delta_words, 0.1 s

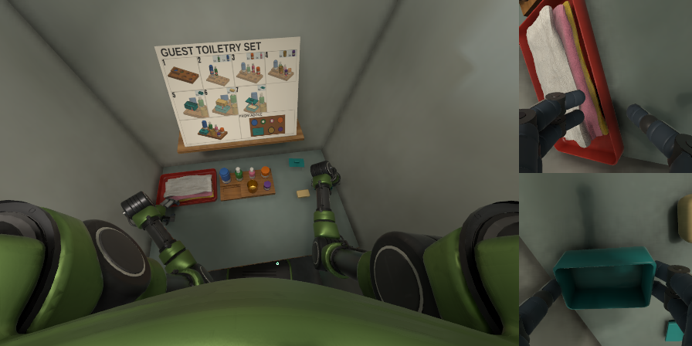R 358 870 425, 7 98 20, -99 5 11, 89, tips 0 -53 145, 12 53 146, -12 53 147. L -416 817 262, 15 85 51, -24 53 -82, 43, tips 0 31 146, 12 -29 146, -12 -30 147. Base. Head 0 60. Camera 1711, 0 87 50, 100 0 0

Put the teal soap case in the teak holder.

R left 6 up 9 near 4 close 15t500513500i500489500m500490500 L open 1t500500500i500500500m500499500 B500500500 E501500
